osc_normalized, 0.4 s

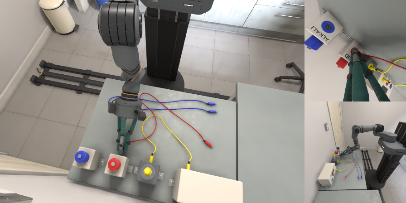R 692 -35 54, 84 2 -54, -54 -3 -84, 15. Base. Camera 769 105 722, -41 -9 -91, -22 97 0

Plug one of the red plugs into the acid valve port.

[-0.019, 0.001, 0.007, 0.000, 0.000, 0.000, 0.59, 0.000, 0.000, 0.000]
